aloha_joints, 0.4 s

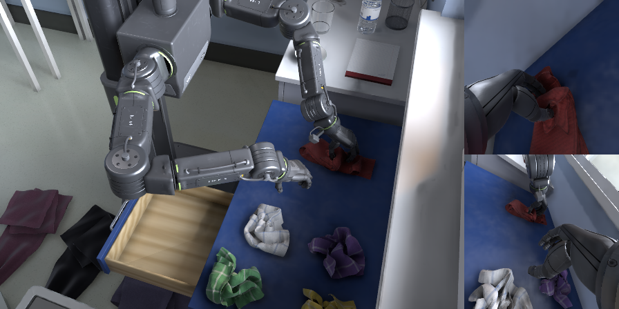R joints 98 75 -100 107 106 -52 -24, 496 -291 251, 0 1 -100, 64 77 0, 45, tips 13 11 104, 18 68 105, 4 68 105, -10 68 102, -23 69 92. L joints 90 0 -114 69 59 -62 90, 606 -63 138, -1 0 -100, -100 -9 1, 34, tips 12 -16 105, 18 -62 105, 4 -62 105, -11 -63 102, -23 -65 91. Torso joints 564. Base. Camera 606 -992 1217, -23 60 -77, 95 32 -3
[1.572, 0.000, -1.984, 1.210, 1.022, -1.082, 1.576, 0.42, 0.012, -0.016, 0.105, 0.018, -0.062, 0.105, 0.004, -0.062, 0.105, -0.011, -0.063, 0.102, -0.023, -0.065, 0.091, 1.711, 1.309, -1.749, 1.859, 1.842, -0.910, -0.416, 0.55, 0.013, 0.011, 0.104, 0.018, 0.068, 0.105, 0.004, 0.068, 0.105, -0.010, 0.068, 0.102, -0.023, 0.069, 0.092, 0.564, 0.000, 0.000, 0.000]

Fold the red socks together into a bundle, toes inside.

[1.615, 0.011, -1.949, 1.220, 1.063, -1.110, 1.530, 0.42, 0.012, -0.016, 0.104, 0.018, -0.063, 0.105, 0.003, -0.063, 0.105, -0.011, -0.063, 0.103, -0.023, -0.065, 0.091, 1.710, 1.309, -1.749, 1.860, 1.842, -0.909, -0.416, 0.56, 0.012, 0.010, 0.104, 0.018, 0.068, 0.105, 0.004, 0.068, 0.105, -0.011, 0.067, 0.102, -0.023, 0.070, 0.092, 0.564, 0.000, 0.000, 0.000]
